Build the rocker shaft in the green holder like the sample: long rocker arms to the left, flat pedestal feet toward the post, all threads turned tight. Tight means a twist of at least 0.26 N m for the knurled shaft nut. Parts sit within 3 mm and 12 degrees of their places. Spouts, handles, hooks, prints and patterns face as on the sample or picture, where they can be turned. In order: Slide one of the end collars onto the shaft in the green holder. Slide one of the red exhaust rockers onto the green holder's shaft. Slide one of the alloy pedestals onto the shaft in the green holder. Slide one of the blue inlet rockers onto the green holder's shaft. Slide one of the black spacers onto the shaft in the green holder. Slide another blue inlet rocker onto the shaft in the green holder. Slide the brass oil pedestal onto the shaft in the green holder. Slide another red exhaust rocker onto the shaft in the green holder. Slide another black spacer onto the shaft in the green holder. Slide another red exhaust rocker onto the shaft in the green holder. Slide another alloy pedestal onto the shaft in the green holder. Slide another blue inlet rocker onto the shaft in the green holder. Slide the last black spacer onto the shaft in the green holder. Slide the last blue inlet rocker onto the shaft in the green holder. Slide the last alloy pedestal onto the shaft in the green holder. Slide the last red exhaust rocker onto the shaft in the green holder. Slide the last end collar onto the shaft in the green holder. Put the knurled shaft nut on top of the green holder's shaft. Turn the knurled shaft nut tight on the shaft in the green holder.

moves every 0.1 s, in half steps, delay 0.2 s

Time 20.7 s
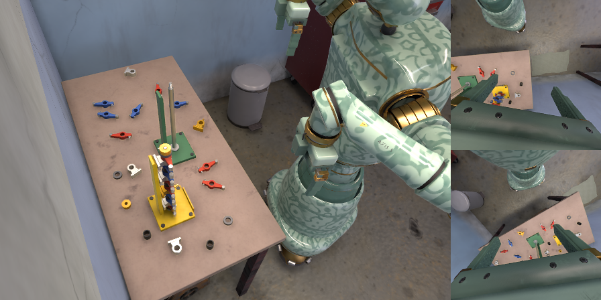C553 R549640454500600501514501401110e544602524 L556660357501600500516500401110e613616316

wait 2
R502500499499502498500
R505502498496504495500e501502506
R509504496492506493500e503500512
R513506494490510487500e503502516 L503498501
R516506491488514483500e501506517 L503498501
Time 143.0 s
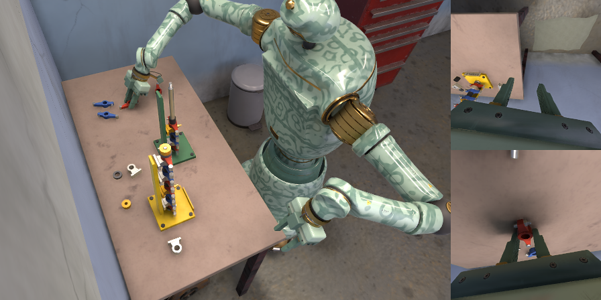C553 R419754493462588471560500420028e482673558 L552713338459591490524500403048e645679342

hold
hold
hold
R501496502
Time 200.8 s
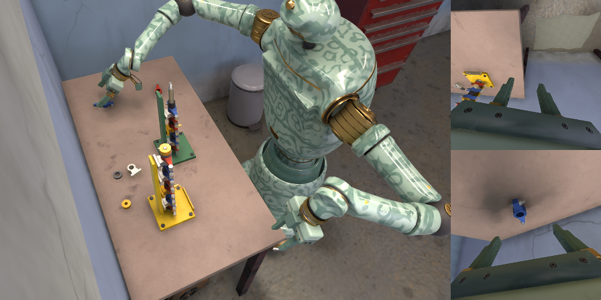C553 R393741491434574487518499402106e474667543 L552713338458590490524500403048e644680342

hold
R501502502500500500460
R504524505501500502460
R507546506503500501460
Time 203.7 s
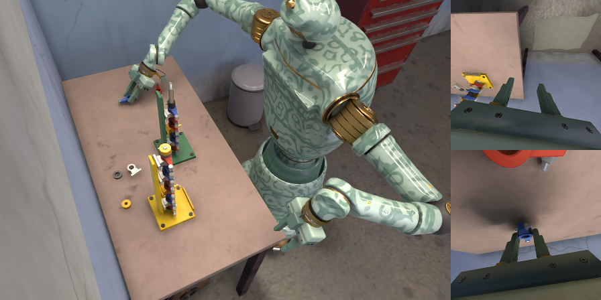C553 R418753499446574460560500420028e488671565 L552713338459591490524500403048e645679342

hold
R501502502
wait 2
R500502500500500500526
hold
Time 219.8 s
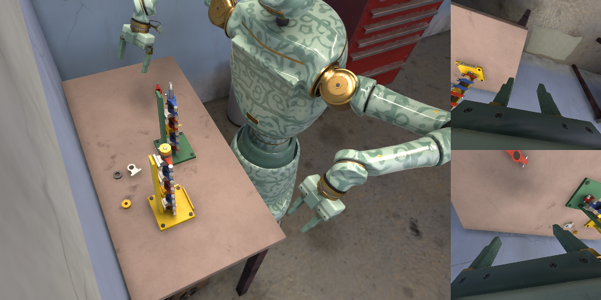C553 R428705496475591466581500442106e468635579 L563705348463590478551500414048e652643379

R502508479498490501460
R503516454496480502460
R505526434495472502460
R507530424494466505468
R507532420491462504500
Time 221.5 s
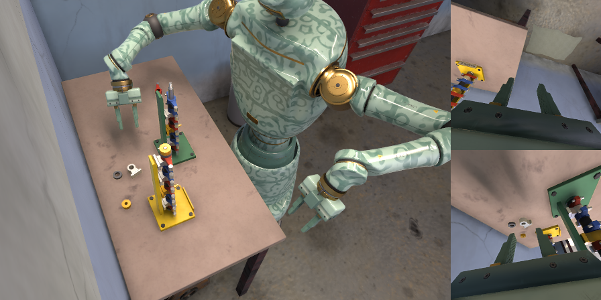C553 R433730433523579443593499536041e443695533 L563705348463590478551500414048e652643379

R505530421492466497500
R503524435495472498500
R503518453495480498500
R502510475497490499500
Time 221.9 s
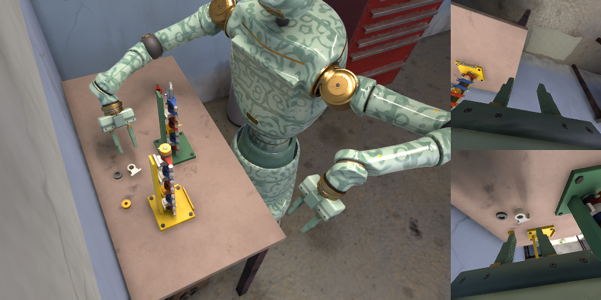C553 R435736418538575446582499557041e444699510 L563705348463590478551500414048e652643379

hold
hold
hold
hold
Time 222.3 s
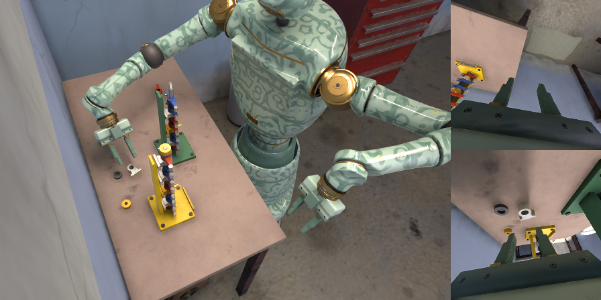C553 R435738413542574448578500563041e445699505 L563705348463590478551500414048e652643379

R503516501
R505536502
R508552503
R508556503
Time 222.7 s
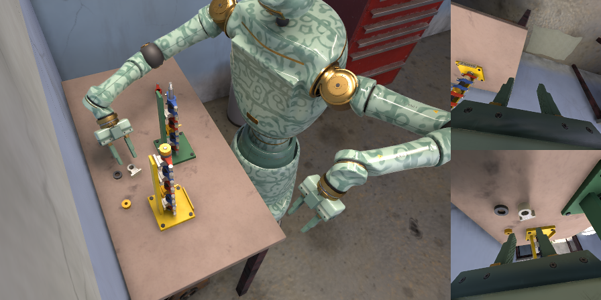C553 R435742413542574448578500563041e446701505 L563705348463590478551500414048e652643379

R503550503
R501536502
R500520500
hold
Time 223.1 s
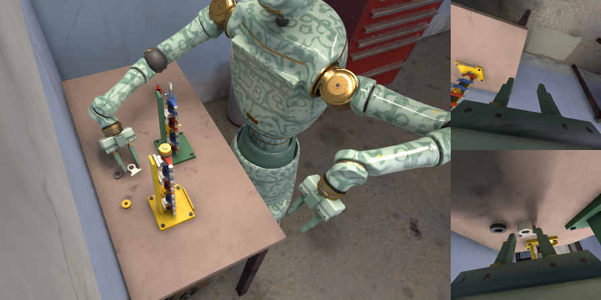C553 R436752414542574448578500563041e449705504 L563705348463590478551500414048e652643379

hold
hold
hold
R500498500500502500460
hold
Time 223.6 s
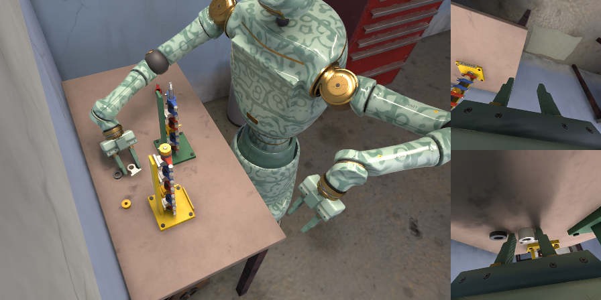C553 R436753414542574448578500563041e449705504 L563705348463590478551500414048e652643379

R501500502
hold
R501484502
R501458502
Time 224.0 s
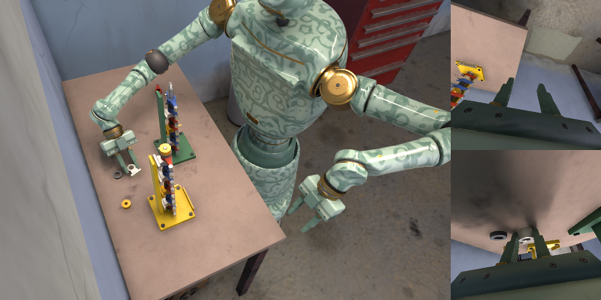C553 R436753414542574448578500562028e449705505 L563705348463590478551500414048e652643379

R499430503500504500500
R499408507501510502500
R500400513501520502500
R498404519503528501500
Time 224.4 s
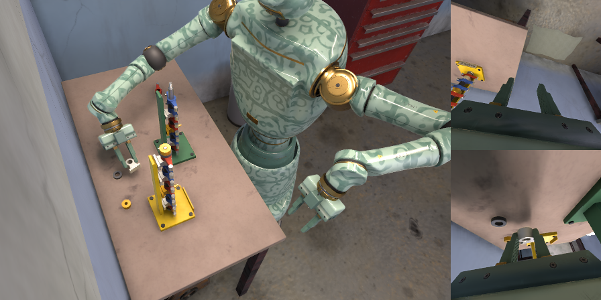C553 R436737415537575446582501557028e446701509 L563705348463590478551500414048e652643379

R497410521504534500500
R496414520504536500500
R498416519504536500500
R498420521504536500500
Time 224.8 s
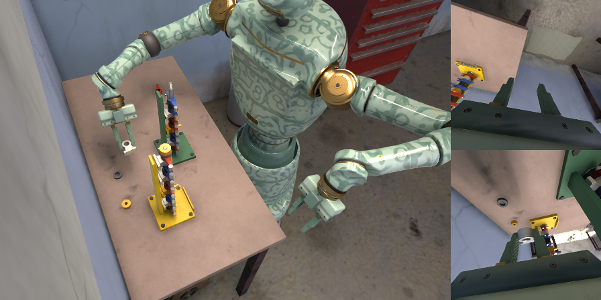C553 R435718419521577440594500534028e441693519 L563705348463590478551500414048e652643379

R500424520504536500500
R503428516504536500500
R505432515504536500500
R508434514504536498500
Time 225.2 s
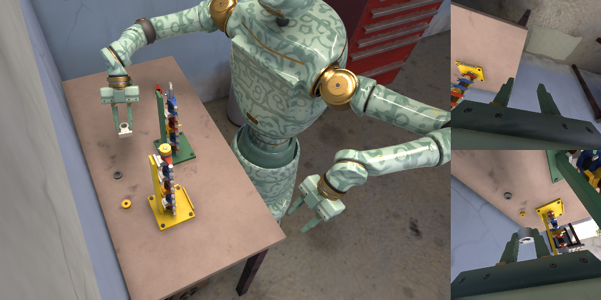C553 R435702422504579439600501507028e437684524 L563705348463590478551500414048e652643379

R512442512504536498500
R517450508504536498500
R522458505503536497500
R528462505501536497500
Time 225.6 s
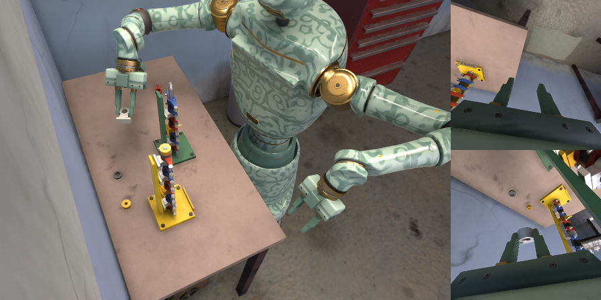C553 R438690424488581442598501480028e434675523 L563705348463590478551500414048e652643379

R535462504496530502500
R538462502491518504500
R537462505488516503500
R530464508492526502500
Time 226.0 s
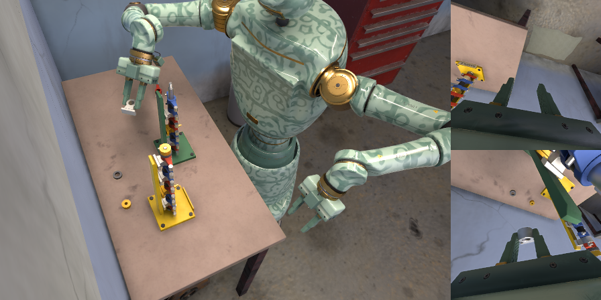C553 R444683425476579443593501463028e433668519 L563705348463590478551500414048e652643379

R526466510496534502500
R526468508498536501500
R524468509498536501500
R522470510498536501500
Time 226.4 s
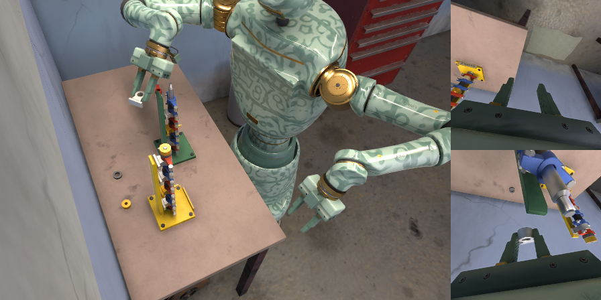C553 R450675427461576448580500440028e433658513 L563705348463590478551500414048e652643379

R522470510498536501500
R521470508499538498500
R522470510499538498500
R526470513500538500500e534414465
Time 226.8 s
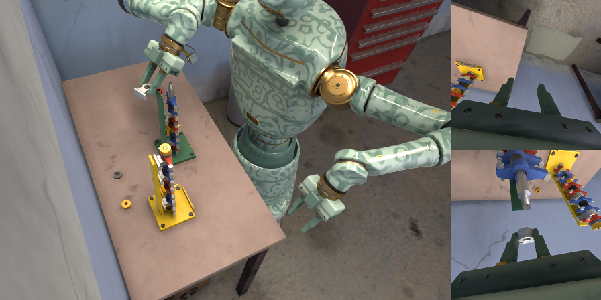C553 R455669429447575460561500421028e435641505 L563705348463590478551500414048e652643379

R539476522498534501500
R557486533498532501500e554398480
R561498542500526500500e560398492
R553506539502514499500e553422500
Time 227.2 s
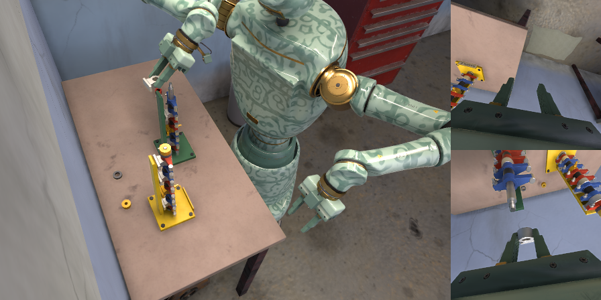C553 R464665434438574473539500408028e444621499 L563705348463590478551500414048e652643379

R535508528e536452506
R517506512e520474506
R506502504500500500500e511486504
Re508490503
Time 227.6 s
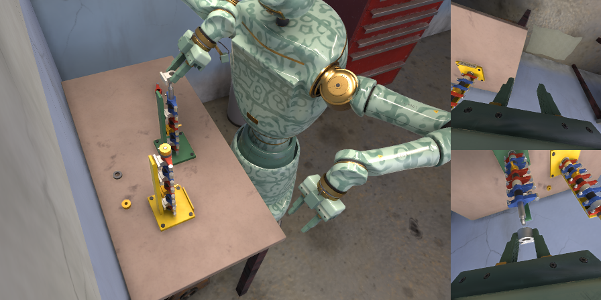C553 R470666439437574476536500407028e453609500 L563705348463590478551500414048e652643379

hold
hold
hold
R490508498500504500500
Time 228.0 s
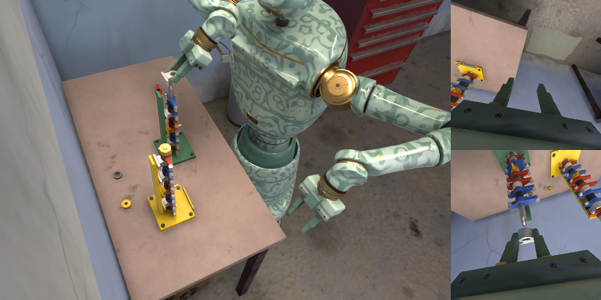C553 R470666439437574476535500406028e454607500 L563705348463590478551500414048e652643379

R484518494500506500500
R487528495
R496534500
R501538502
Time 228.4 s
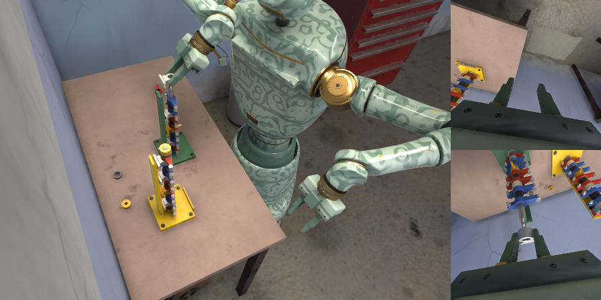C553 R468671438436574478533500406028e453609499 L563705348463590478551500414048e652643379

R503538501e501506482
R503540501e506500484
R500542500e502506481
R500534500
